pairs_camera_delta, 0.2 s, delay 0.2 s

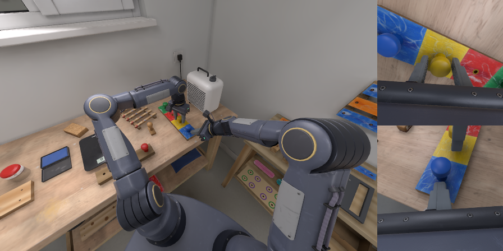R 27 37 697, -68 16 72, 47 -66 59, 0. L -52 -37 746, 0 67 74, -83 -41 37, 42. Base. Camera 575, 0 -67 -74

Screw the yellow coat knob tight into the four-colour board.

R: position x=+0 y=+4 z=+3 rotation rx=-0.4 ry=+0.3 rz=-0.3 | L: position x=+0 y=+0 z=+0 rotation rx=-0.2 ry=-35.6 rz=-40.0 | base forward=+0 left=+0 turn_left=+0.0
